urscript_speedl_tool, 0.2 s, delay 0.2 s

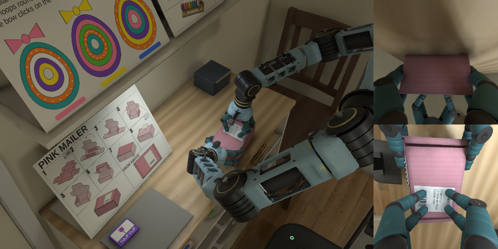R 173 992 906, -8 100 4, -86 -9 50, 34, tips 18 -25 130, 19 26 131, -19 25 131, -19 -24 130. L 129 1026 836, 45 57 69, -84 1 54, 104, tips 18 61 130, 19 -59 131, -19 -59 131, -19 60 131. Base. Camera 1066, 0 73 68, 100 1 0

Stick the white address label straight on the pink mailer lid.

speedl(in_tool([0.002, 0.002, 0.001, 0.00, 0.00, 0.00]), a=5) # right
rq_move(177) # right
set_thumb([-0.004, -0.071, 0.021]) # right
set_index([0.000, 0.092, 0.028]) # right
set_middle([0.000, 0.091, 0.028]) # right
set_ring([0.000, -0.090, 0.028]) # right
speedl(in_tool([0.000, 0.000, 0.000, 0.00, 0.00, 0.00]), a=5) # left
rq_move(51) # left
set_thumb([0.000, 0.000, 0.000]) # left
set_index([0.000, 0.000, 0.000]) # left
set_middle([0.000, 0.000, 0.000]) # left
set_ring([0.000, 0.000, 0.000]) # left
set_base([0.000, 0.000, 0.00])
